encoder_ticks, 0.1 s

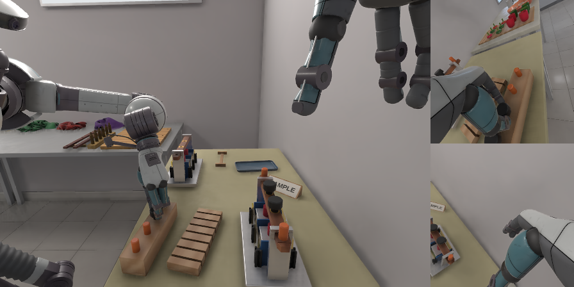R joints 23 110 19 91 105 -64 8, 680 -612 430, 0 0 -100, 100 0 0, 119, tips 21 -14 152, 30 130 154, 6 130 155. L joints 107 21 -89 121 63 -59 25, 488 -209 81, 0 0 -100, -19 98 0, 15, tips 22 -33 153, 24 -82 155, 8 -54 88. Torso joints 406. Base. Camera 446 -784 461, 35 88 -32, 93 -37 -2
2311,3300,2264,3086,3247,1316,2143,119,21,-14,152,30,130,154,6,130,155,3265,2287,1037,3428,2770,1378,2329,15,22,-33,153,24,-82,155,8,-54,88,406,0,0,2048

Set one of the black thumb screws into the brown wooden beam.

2311,3300,2264,3086,3247,1316,2143,119,21,-14,152,30,130,154,6,130,155,3278,2286,1050,3432,2788,1367,2331,0,23,-46,150,25,-69,152,8,-54,84,406,0,0,2048
